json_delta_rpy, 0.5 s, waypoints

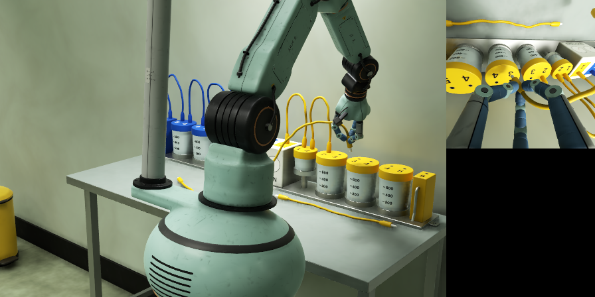R 584 94 221, 33 28 -90, 37 84 39, 7, tips 0 -12 144, 11 5 145, -10 5 145. Base. Camera -970 -802 676, 72 64 -27, 67 -75 0

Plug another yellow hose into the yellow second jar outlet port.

{"arm": {"position": {"x": 44.8, "y": -8.0, "z": -10.3}, "rotation": {"roll": 8.3, "pitch": 2.7, "yaw": 19.5}, "grip": 0.12, "thumb": {"thumb_x": 0.0, "thumb_y": 19.7, "thumb_z": -11.9}, "index": {"index_x": -28.6, "index_y": -14.8, "index_z": -22.3}, "middle": {"middle_x": 27.6, "middle_y": -15.4, "middle_z": -22.3}}, "base": {"forward": -0.1, "left": 0.1, "turn_left": 0.0}}
